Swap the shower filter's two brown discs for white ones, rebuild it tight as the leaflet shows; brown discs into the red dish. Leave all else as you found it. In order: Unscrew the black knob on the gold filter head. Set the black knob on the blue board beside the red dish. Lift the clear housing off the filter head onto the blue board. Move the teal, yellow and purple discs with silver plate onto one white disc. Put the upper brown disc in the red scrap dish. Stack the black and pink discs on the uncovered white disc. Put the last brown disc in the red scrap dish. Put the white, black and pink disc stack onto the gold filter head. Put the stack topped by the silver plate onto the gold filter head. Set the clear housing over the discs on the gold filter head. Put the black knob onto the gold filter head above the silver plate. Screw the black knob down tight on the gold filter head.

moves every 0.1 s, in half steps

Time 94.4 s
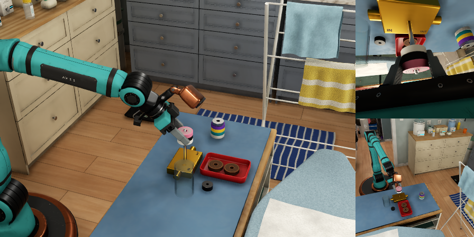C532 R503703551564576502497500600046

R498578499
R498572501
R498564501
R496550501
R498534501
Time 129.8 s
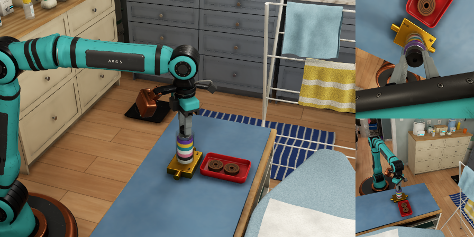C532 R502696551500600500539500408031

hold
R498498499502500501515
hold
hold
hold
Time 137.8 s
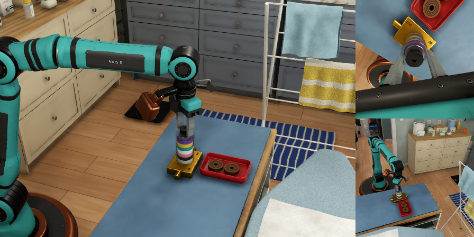C532 R502696551500600500561500421046

R498498501500372500500
R498498499500368500500
R498496499500368500500
R498496499501366498500
R498496501501366498500
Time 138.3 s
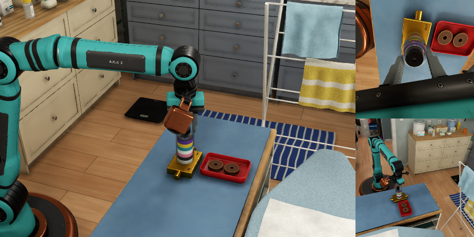C532 R502696551499600501600501502046

R498498501499368498500
R498498501499368498500
R498498501501368498500
R498498501500366500500
R498498499500368500500
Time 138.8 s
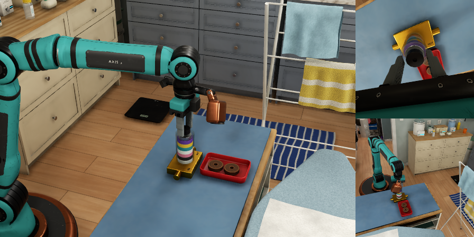C532 R502696551500600500539500592046

R500498500501368498500
R498496499501368498500
R498496501501366498500
R498498501500366500500
R498498501500368500500
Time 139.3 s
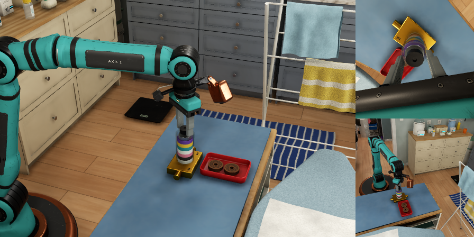C532 R502696551500600500439500580046

R498498499500368500500
R498498499500368500500
R498498499502368501500
R499498502501368502500
R498498501500368500500
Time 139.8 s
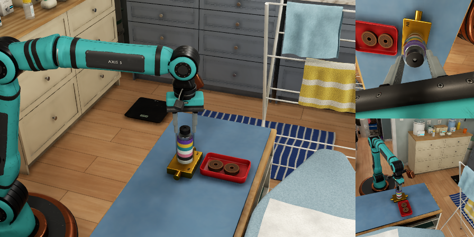C532 R502696551500600500401500488046

R498498501500366500500
R498496499500366500500
R498496499500368500500
R500498500500392500500
R498498501500436500500
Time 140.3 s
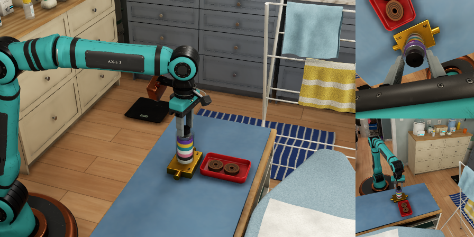C532 R502696551501600501454501411046

hold
hold
hold
R498498499500502500460
R498498499500502500460
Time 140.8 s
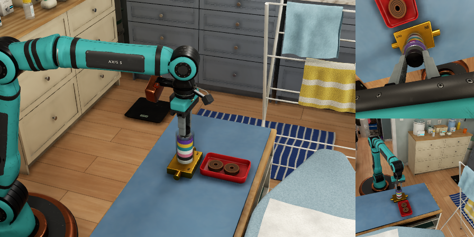C532 R502696551500600501458501409032

R498498501500500500468
hold
R498498501498508499500
R498498499500548500500
R498498499500592500500
R498498499500622500500
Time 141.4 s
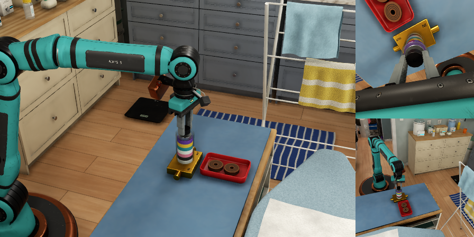C532 R502696551500600500436500423031

R498498501500630500500
R498498501500632500500
R498498501500632500500
R498498501500634500500
R499498502500634500500
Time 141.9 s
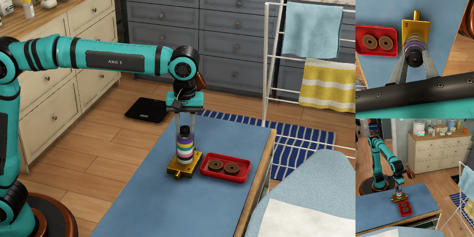C532 R502696551500600500401500516031

R499498502500634500500
R499498502500632500500
R499498502500632500500
R499498502500632500500
R500498500500632500500
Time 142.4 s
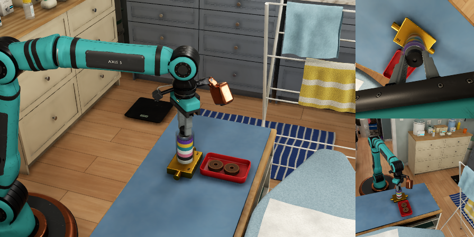C532 R502696551500600500464500593031

R500498500500632500500
R500498500500634500500
R500498500500634500500
R500498500500634500500
R500498500500632500500
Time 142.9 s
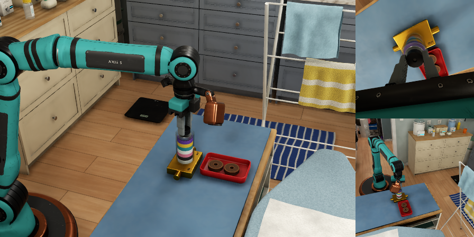C532 R502696551500600501563500578031

R500498500500632500500
R500498500500632500500
R500498500500634500500
R498498499500634500500
R498498499499634502500
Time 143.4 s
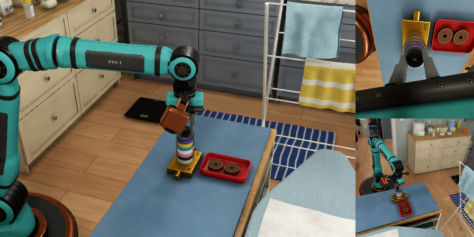C532 R502696551501600501599499484031

R498498499499632502500
R498498499499632502500
R498498499499624502500
R498498499500586500500
R498498499500542500500
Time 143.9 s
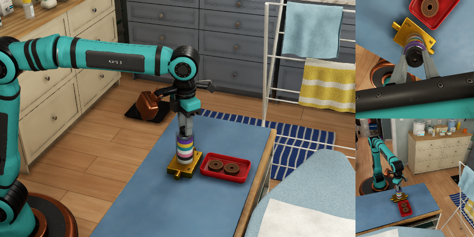C532 R502696551500600500548500412031

hold
hold
hold
R498498499500500500515
hold
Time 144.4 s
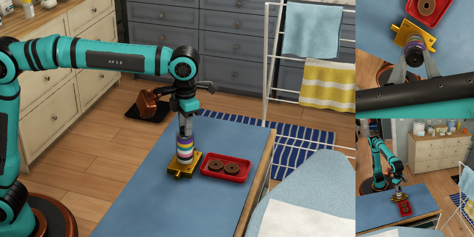C532 R502696551500600500539500408044

hold
hold
R498496501500476500500
R498496501500430500500
R498498501500390500500
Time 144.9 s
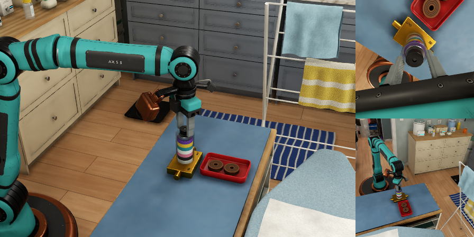C532 R502696551500600500561500420046

R498498501500370500500
R498498501500368500500
R498498501500368500500
R498498499500368500500
R498498499501366498500
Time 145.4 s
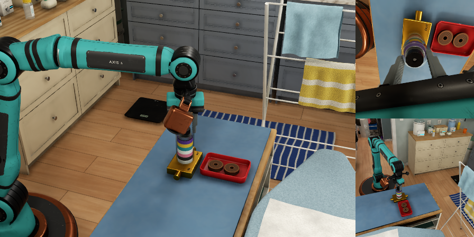C532 R502696551499600500600501502046

R498496499501366498500
R498496501501368498500
R498496501499368498500
R498498501501368498500
R498498501501366498500
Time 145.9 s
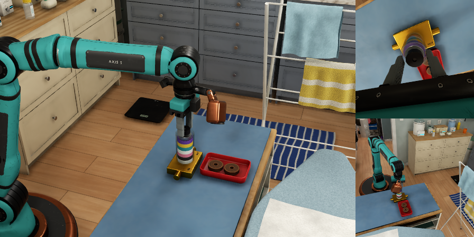C532 R502696551500600500539500592046

R498498499500368500500
R498498499500368500500
R498498499500368500500
R498498501501366498500
R498498501501366498500
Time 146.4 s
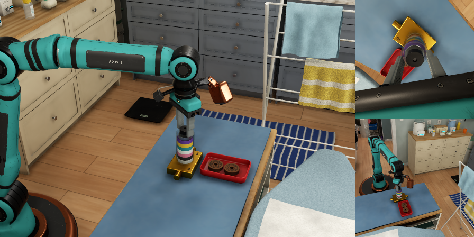C532 R502696551500600500440500580046

R498496501502368501500
R498498499502368501500
R500498500500368500500
R498498499500368500500
R498496501500368500500
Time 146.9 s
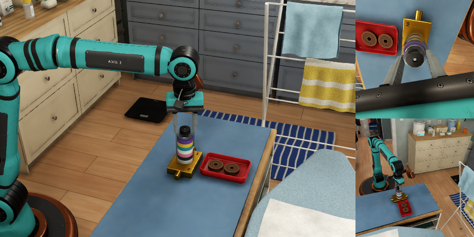C532 R502696551501600500401501488046

R498498501499368502500
R498498501500366500500
R498498501500366500500
R498496499500392500500
R498498499499438502500
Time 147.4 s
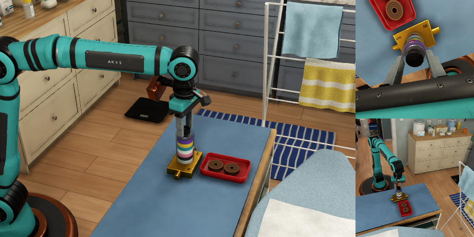C532 R502696551501600501454501411046

hold
R499498502500496500500
hold
R498496501
hold
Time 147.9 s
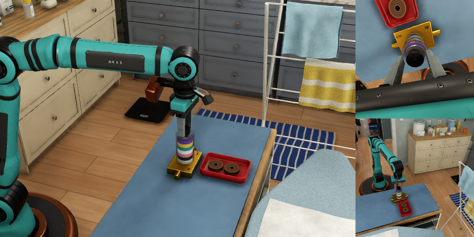C532 R502696551500600501458501409046

R498498499500500500460
R498498499500500500460
R498498499500500500467
hold
R498498499500524500500
R498498499500566500500
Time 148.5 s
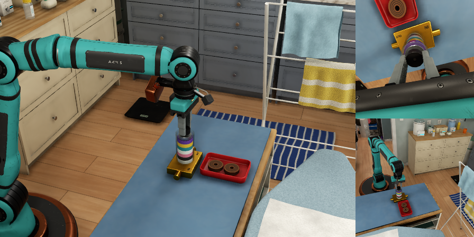C532 R502696551500600501458501409031

R498498501500604500500
R498498501500622500500
R498498501500624500500
R498498499500624500500
R498498499500626500500
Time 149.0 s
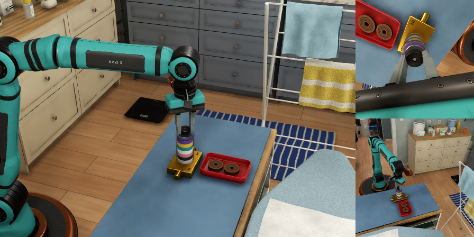C532 R502696551500600500405500469031

R498498499500626500500
R498498499500626500500
R498498499500624500500
R498498499500624500500
R498498499500626500500
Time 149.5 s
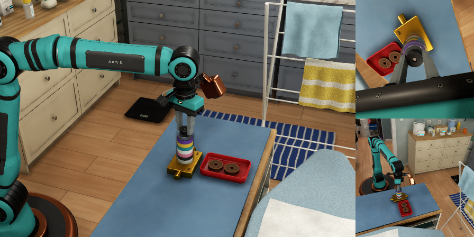C532 R502696551500600500428500570031

R498498499500626500500
R498498499500626500500
R498498499500624500500
R498498499500624500500
R498498499500624500500
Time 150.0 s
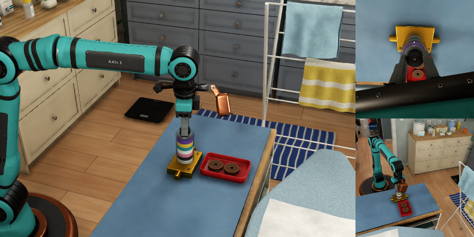C532 R502696551500600500519500598031

R498498499500626500500
R498498499500626500500
R498498499500626500500
R498498499500626500500
R498498499500626500500
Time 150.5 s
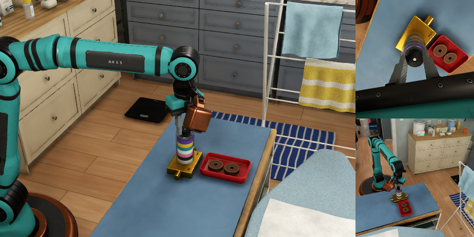C532 R502696551500600500588500547031

R498498499500624500500
R498498499500624500500
R498498499500624500500
R498498499500626500500
R498498499500604500500
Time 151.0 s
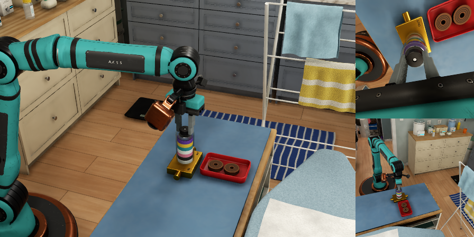C532 R502696551500600500584500446031

R498498499500564500500
hold
hold
hold
R499498502500504500528
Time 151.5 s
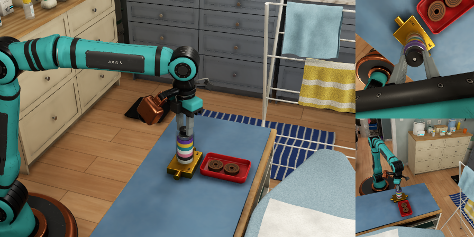C532 R502696551500600500567500426032

hold
hold
hold
R496494499
R498484499
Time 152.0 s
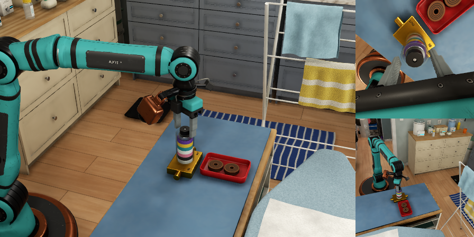C532 R502696551500600500566500425060

R498466499
R498436501
R498408501
R498390501
R498390499
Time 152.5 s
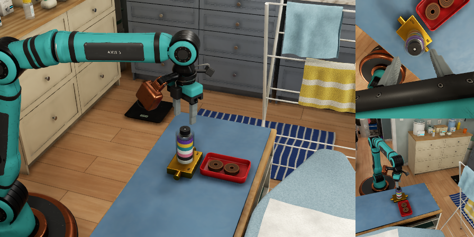C532 R502682551500600500566500425060

R498410499
R498438501
R498468501
hold
hold
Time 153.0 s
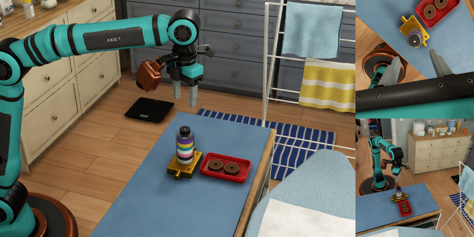C532 R502669551500600500566500425060

hold
hold
R498496501
hold
hold
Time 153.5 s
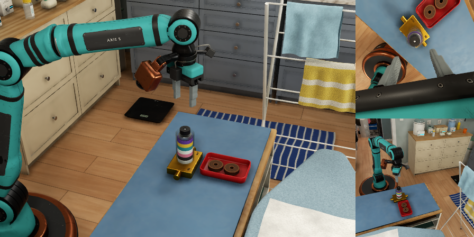C532 R502669551500600500566500425060

hold
hold
hold
hold
hold
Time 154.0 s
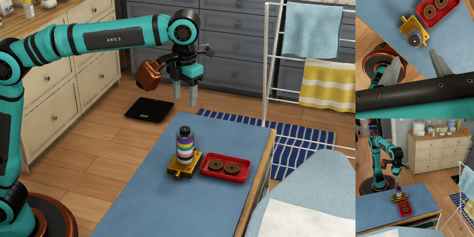C532 R502669551500600500566500425060

done
